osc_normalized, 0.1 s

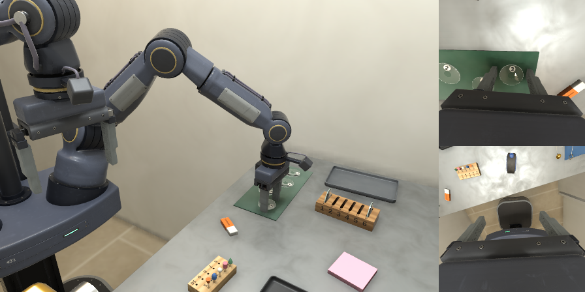R 445 8 304, 0 0 -100, 0 -100 0, 110. L 478 493 18, -1 0 -100, 14 -99 -1, 58. Camera 924 -166 562, -63 65 -43, 72 70 0

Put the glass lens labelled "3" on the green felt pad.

[0.000, 0.000, 0.000, 0.000, 0.000, 0.000, -1.00, 0.000, 0.000, 0.090, 0.000, 0.000, 0.000, -0.06]
